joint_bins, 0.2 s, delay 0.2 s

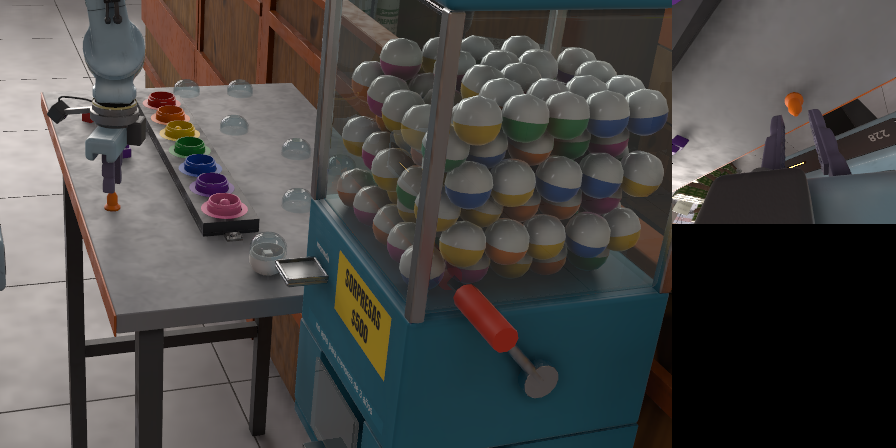R joints -13 25 -6 145 13 12 14, 354 39 46, -1 0 -100, -42 -91 0, 25. Torso joints 540. Base. Camera 111 -1442 703, 34 83 -43, 94 -34 8

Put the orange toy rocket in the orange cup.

132 131 131 129 129 123 127 90 128 128 128 128
